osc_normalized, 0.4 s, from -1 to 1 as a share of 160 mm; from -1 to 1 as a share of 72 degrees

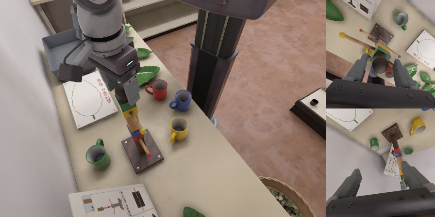R 390 -192 357, 50 50 -71, -70 71 2, 94. L 508 83 380, 1 0 -100, 4 -100 0, 60. Base. Camera 644 333 694, -42 -38 -82, -65 76 -2

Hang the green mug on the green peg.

[0.441, 0.291, -0.198, -0.007, 0.006, 0.007, -1.00, -0.077, 0.037, 0.166, -0.011, -0.038, 0.033, -0.27, 0.000, 0.000, 0.000]
